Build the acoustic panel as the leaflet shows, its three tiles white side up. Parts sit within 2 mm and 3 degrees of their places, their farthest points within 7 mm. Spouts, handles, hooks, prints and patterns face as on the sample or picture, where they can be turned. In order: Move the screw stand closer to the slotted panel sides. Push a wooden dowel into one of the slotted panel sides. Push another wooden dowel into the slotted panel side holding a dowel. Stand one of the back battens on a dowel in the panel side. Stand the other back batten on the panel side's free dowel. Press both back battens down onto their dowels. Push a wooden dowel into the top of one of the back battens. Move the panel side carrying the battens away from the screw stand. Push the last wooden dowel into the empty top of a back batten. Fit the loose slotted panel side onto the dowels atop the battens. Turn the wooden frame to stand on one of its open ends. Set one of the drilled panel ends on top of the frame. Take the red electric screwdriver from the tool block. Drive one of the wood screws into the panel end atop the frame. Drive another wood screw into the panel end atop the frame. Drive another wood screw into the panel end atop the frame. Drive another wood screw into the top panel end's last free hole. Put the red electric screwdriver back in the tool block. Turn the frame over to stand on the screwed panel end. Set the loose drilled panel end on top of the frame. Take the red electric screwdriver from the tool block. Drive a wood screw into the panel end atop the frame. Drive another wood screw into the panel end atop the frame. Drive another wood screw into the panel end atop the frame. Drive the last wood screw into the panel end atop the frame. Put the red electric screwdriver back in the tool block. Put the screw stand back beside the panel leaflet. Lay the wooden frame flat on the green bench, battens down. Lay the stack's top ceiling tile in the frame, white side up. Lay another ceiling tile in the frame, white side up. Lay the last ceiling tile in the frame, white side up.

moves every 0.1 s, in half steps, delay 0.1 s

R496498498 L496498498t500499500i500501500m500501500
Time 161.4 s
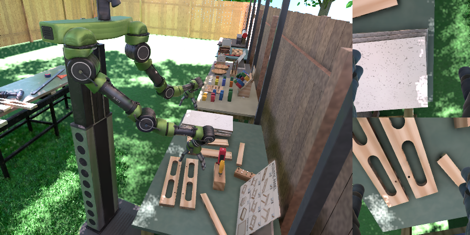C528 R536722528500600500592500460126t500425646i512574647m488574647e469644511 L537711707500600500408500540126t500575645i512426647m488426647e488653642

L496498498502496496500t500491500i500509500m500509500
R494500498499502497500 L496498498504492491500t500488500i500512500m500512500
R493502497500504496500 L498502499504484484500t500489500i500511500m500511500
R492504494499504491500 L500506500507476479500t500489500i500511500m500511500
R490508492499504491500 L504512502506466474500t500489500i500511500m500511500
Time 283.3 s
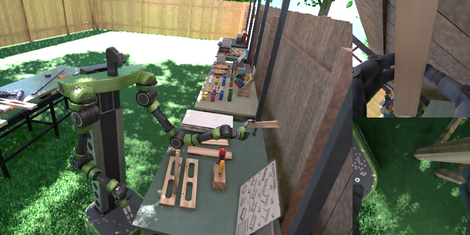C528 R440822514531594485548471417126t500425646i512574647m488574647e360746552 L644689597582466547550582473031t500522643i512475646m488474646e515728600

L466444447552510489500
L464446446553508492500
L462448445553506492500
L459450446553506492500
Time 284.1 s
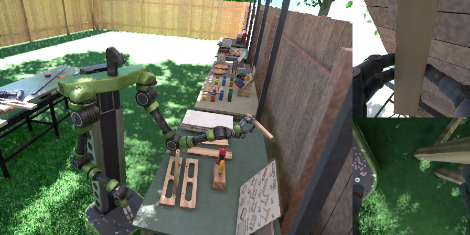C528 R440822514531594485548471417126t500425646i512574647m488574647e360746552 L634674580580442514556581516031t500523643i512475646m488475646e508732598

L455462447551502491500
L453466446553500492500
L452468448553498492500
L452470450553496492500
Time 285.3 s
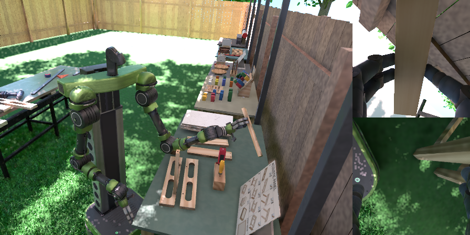C528 R440822514531594485548471417126t500425646i512574647m488574647e360746552 L617664561575438476561549562031t500523643i512475646m488475646e500737597

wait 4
L497496501
hold
Lt500464482i500536483m500537482
hold
hold
L483494489514496497500
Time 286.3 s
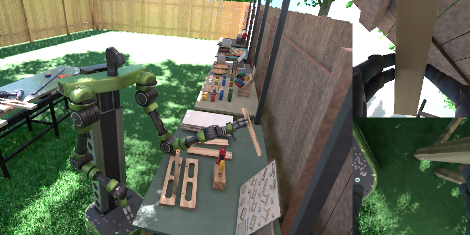C528 R440822514531594485548471417126t500425646i512574647m488574647e360746552 L617664561575438476561549562031t500523644i512475646m488475646e500737597

L468492478530494495500
L455490468544492492500
L451492467549490492500
L451494467551490491500
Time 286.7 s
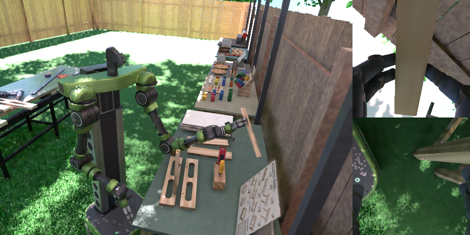C528 R440822514531594485548471417126t500425646i512574647m488574647e360746552 L612663557574441467560536572031t500523644i512475645m488475646e498738597

L452498469551488493500
L451500473553486492500
L452504476552486493500
L452506480551486493500
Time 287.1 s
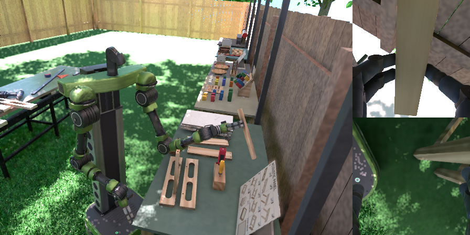C528 R440822514531594485548471417126t500425646i512574647m488574647e360746552 L606664552574448458556515581031t500523644i512475645m488475646e494740597

L453510483551486493500
L454516485551484493500
L454518490551484493500
L456524492550482495500
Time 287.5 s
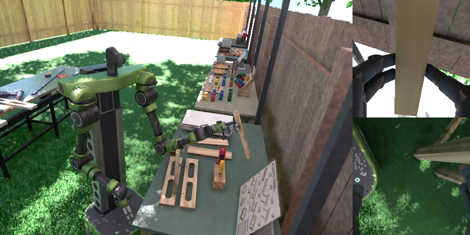C528 R440822514531594485548471417126t500425646i512574647m488574647e360746552 L599667549577459451549488587031t500523644i512475645m488475646e489742599

L454524496550484495500
L455530499552482495500
L455530503552484495500
L456536506552482495500
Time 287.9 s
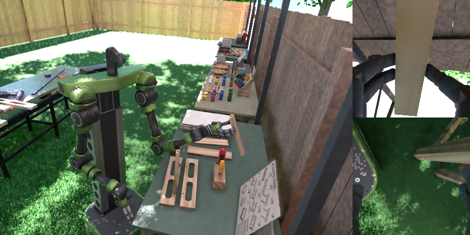C528 R440822514531594485548471417126t500425646i512574647m488574647e360746552 L592671548581471449540464584031t500523644i512475645m488475646e483745602

L458538508552484495500
L456540512552484495500
L457544515551484497500
L456546517551484497500
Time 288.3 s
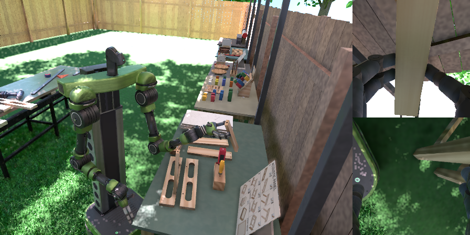C528 R440822514531594485548471417126t500425646i512574647m488574647e360746552 L587677550584482449533444576031t500523644i512475645m488475646e476747606

L456548518551484497500
L455548520551484497500
L456550523551484497500
L455552525553484498500
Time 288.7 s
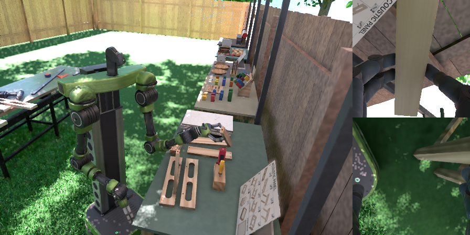C528 R440822514531594485548471417126t500425646i512574647m488574647e360746552 L581685552588494453527425561031t500523644i512475646m488475646e468749611

L455552525553486498500
L453552526553486498500
L453552526553488498500
L452552528553488498500
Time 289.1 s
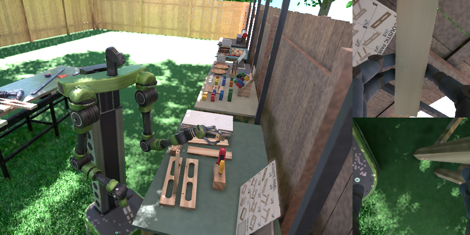C528 R440822514531594485548471417126t500425646i512574647m488574647e360746552 L574693556592505460522411540031t500523644i512475646m488475646e459750618

L452552528553488498500
L452550528553488498500
L451550525554490496500
L450550527554492496500
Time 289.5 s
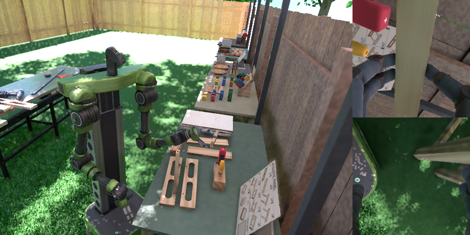C528 R440822514531594485548471417126t500425646i512574647m488574647e360746552 L567701560594514469520403516031t500523644i512475646m488475646e451749625

L450550527554492496500
L450550527554492496500
L449548524554494496500
L450546522554494496500
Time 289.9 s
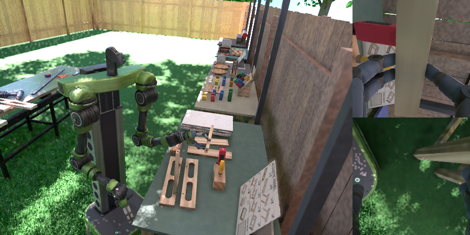C528 R440822514531594485548471417126t500425646i512574647m488574647e360746552 L560709564596520478518402489031t500523644i512475646m488475646e443747633

L448546522554496496500
L448544522554496494500
L448542522554498494500
L448542522555500492500
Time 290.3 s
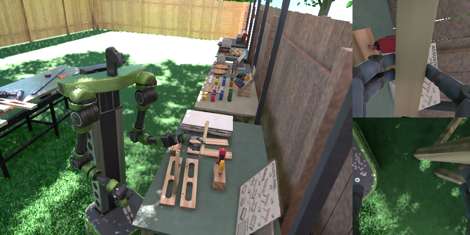C528 R440822514531594485548471417126t500425646i512574647m488574647e360746552 L552716568596523487516409463031t500523644i512475646m488475646e436744641

L448540522555500492500
L449540520553502492500
L449536520554502490500
L449534520552504489500
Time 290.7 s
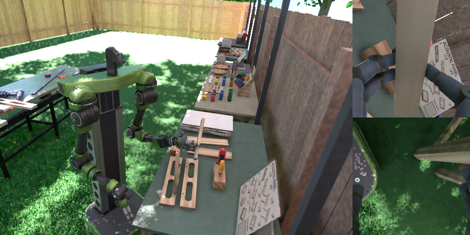C528 R440822514531594485548471417126t500425646i512574647m488574647e360746552 L544723571597521493512424436031t500523644i512475646m488475646e431740650

L449532518553504487500
L449532518553506487500
L449530518553506487500
L449528518553508487500
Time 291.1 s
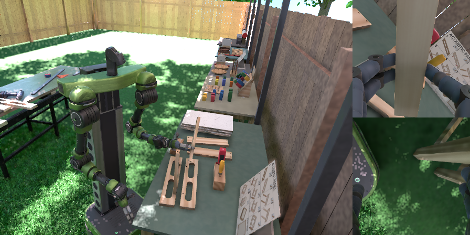C528 R440822514531594485548471417126t500425646i512574647m488574647e360746552 L537727574598517496507441419031t500523644i512475646m488475646e427735658

L447526517551508486500
L447524517550510484500
L448522515550512484500
L450520516551512482500
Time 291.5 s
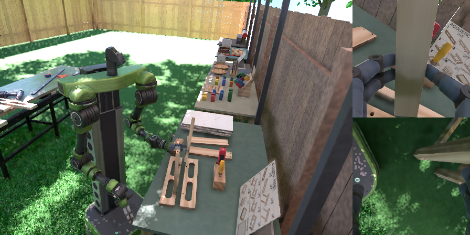C528 R440822514531594485548471417126t500425646i512574647m488574647e360746552 L529731576599511496500465407031t500523644i512475646m488475646e426729668

L450518516549514481500
L453518515546514482500
L458522513541514484500
L470530509529510488500
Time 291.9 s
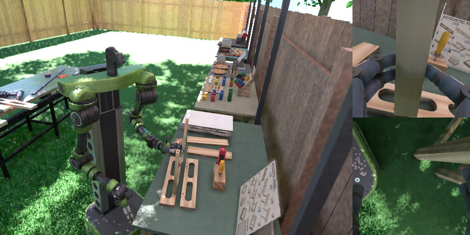C528 R440822514531594485548471417126t500425646i512574647m488574647e360746552 L522734579599503490491490401031t500523644i512475645m488475646e426722677

L482540506
L493534501
L497522501503500499500
hold
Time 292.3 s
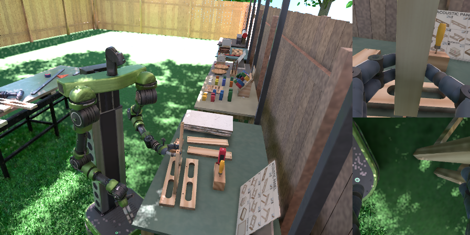C528 R440822514531594485548470417126t500425646i512574647m488574647e360746552 L519740579599500487487500401031t500523644i512475645m488475646e427721678

hold
hold
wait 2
L501500498
L503502499
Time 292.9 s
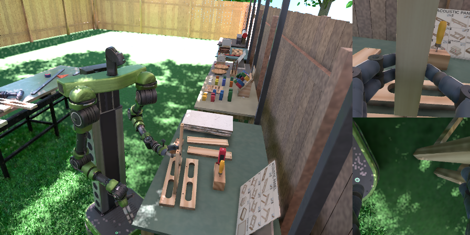C528 R440822514531594485548470417126t500425646i512574647m488574647e360746552 L519740579599500487487500401031t500523644i512475645m488475646e427721679

hold
hold
L501500498
hold
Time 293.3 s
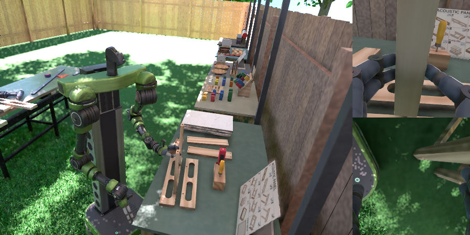C528 R440822514531594485548470417126t500425646i512574647m488574647e360746552 L519740579599500487487500401031t500523644i512475645m488475646e426721678

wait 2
L502506501500498500500
L502512501499496502500
L502514501
L502510501
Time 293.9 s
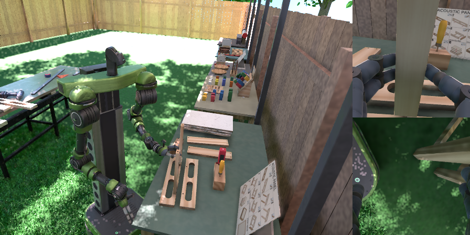C528 R440822514531594485548470417126t500425646i512574647m488574647e360746552 L520741579599500488488500401031t500523644i512475645m488475646e428722678

hold
hold
hold
hold
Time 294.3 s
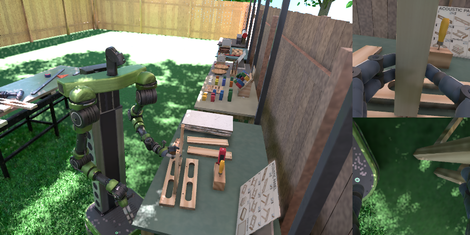C528 R440822514531594485548470417126t500425646i512574647m488574647e360746552 L520742579599501489489500401031t500523644i512475645m488475646e428722677

L500502500
L500506500498500499500
L500510500
L500512500
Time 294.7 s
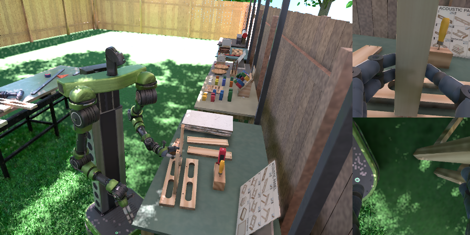C528 R440822514531594485548470417126t500425646i512574647m488574647e360746552 L520743579599501489489499401031t500523644i512475645m488475646e428723677

L498510499
hold
hold
hold
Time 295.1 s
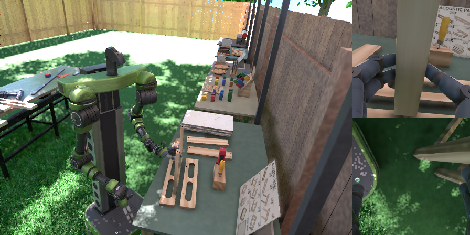C528 R440822514531594484548470417126t500425646i512574647m488574647e360746552 L520744579599500489489499401031t500523644i512475645m488475646e428723677

hold
L500510500
L500520500
L500528500
L498534499
L498538499
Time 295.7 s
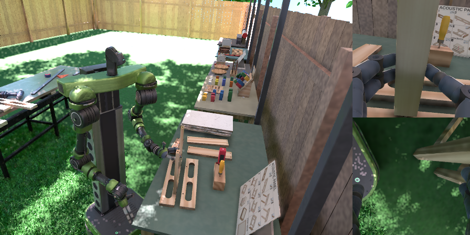C528 R440822514531594485548470417126t500425646i512574647m488574647e360746552 L520746579599500489489499401031t500523644i512475646m488475646e428723676

R500500500 L500540500
L500536500t500461477i500533486m500534486
hold
hold
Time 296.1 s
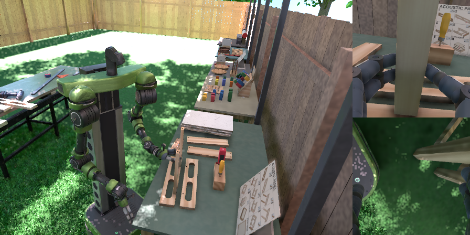C528 R440822514531594484548470418126t500425646i512574647m488574647e360746552 L520749579599499489489499401031t500523644i512475646m488475646e428724675

hold
hold
hold
L500514500501500503500t500479491i500518494m500518494
L500508500499500502500t500501500i500501500m500501500
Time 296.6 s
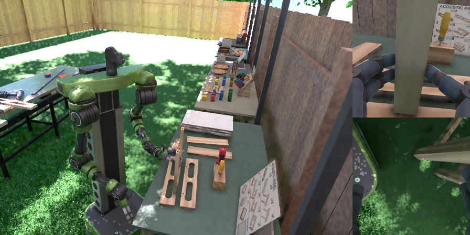C528 R440822514531594484548470417126t500425646i512574647m488574647e360746552 L520749579599498489489499401031t500523644i512475646m488475646e428724675

L500502500500500500500t500501500i500499500m500499500
L501494498t500502500i500497500m500497500
Lt500502500i500497500m500497500
Lt500507500i500493500m500493500
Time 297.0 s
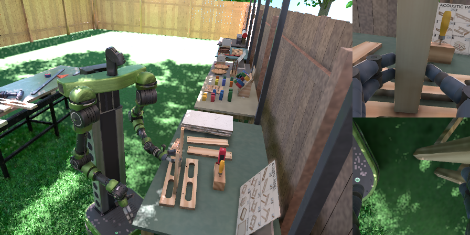C528 R440822514531594485548471417126t500425646i512574647m488574647e360746552 L520749579599499489489499401038t500526644i512472646m488472646e429724676

L498496499t500509501
hold
Lt500504501
hold
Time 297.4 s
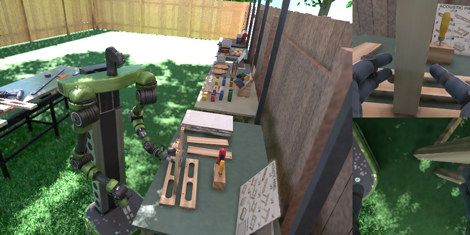C528 R440822514531594485548470417126t500425646i512574647m488574647e360746552 L520749579599499489489499401052t500535645i512466646m488466646e429724676

hold
L485500500498500499500
L469500502
L455500505
L449502507
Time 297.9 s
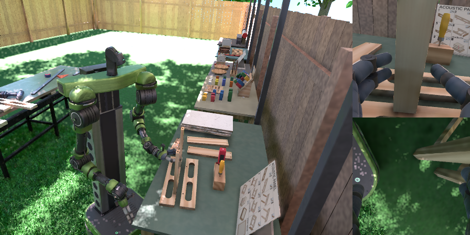C528 R440822514531594485548470417126t500425646i512574647m488574647e360746552 L516748579599498489489498401052t500535645i512466646m488466646e439723681

L452504506
L456504506
L469504502
hold
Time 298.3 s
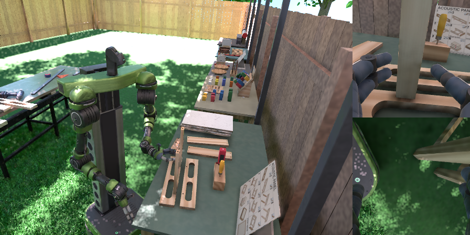C528 R440822514531594484548470417126t500425646i512574647m488574647e360746552 L510749580599498489489498401052t500535645i512466646m488466646e468722685

L491500501
hold
hold
hold
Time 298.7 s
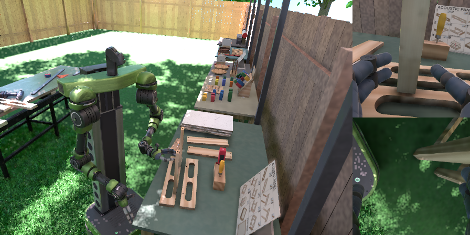C528 R440822514531594485548470417126t500425646i512574647m488574647e360746552 L509749580599498489489498401052t500535645i512466646m488466646e472722684

hold
R500496500 L500496500
R500490500e500490500 L498490499e500490500
R500480500e500480500 L498480499e500480500
R498470499e500466500 L498468499e500468500
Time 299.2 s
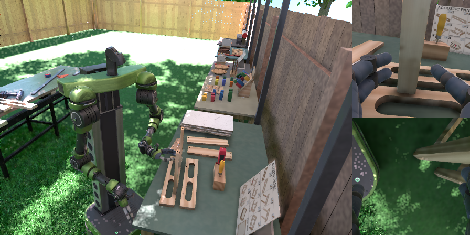C528 R440821514531594484548470417126t500425646i512574647m488574647e360745552 L509748580599498489489498401052t500535645i512466646m488466646e472721684

R498458499e500456500 L498458499e498458499
R498448499e500448500 L500448500e500448500
R500438500e500442500 L500438500e499442502
R500430500e497440501 L500428500e499438502
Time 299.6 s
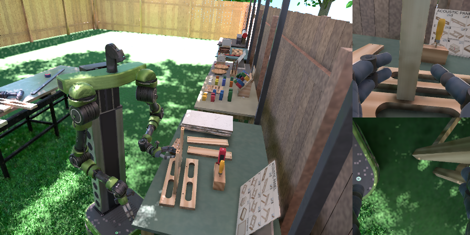C528 R440814514531594484548470418126t500425646i512574647m488574647e360738552 L509742580599498489489498401052t500535645i512466646m488466646e472714684

R500430500e497440501 L498428499e501438503
R498434499e499440502 L498432499e501440503
R498438499e500442500 L498438499e502440501
R498440499e500442500 L500440500e500442500
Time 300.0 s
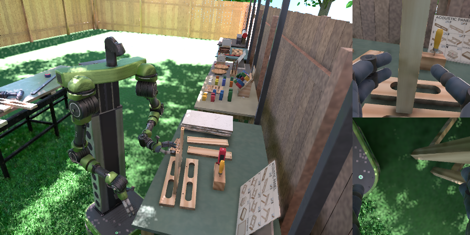C528 R440803514531594485548470417126t500425646i512574647m488574647e359729552 L509730580599498489489498401052t500535645i512466646m488466646e472705684

R500442500e500442500 L500444500e500442500
R500442500e500442500 L500442500e500442500
R500444500e500442500 L498444499e500442500
R500444500e500442500 L498444499e501442498
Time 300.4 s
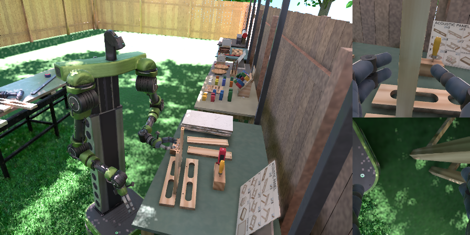C528 R440795514531594485548471417126t500425646i512574647m488574647e359720552 L509723580599498489489498401052t500535645i512466646m488466646e472696684

R500442500e500442500 L498440499e500442500
R500440500e500442500 L498440499e500442500
R498442499e500442500 L498440499e500442500
R498442499e500442500 L498442499e500442500
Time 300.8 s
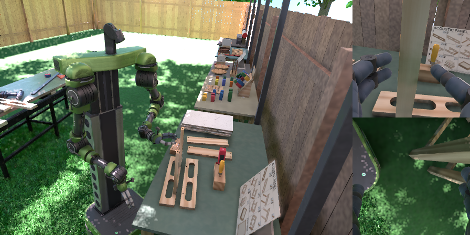C528 R440786514531594484548470417126t500425646i512574647m488574647e359711552 L509714580599498489489498401052t500535645i512466646m488466646e472688684

R498444499e500442500 L498444499e498442499
R498440499e500442500 L500440500e498442499
R500442500e500442500 L500442500e498442499
R500442500e500442500 L500442500e500442500
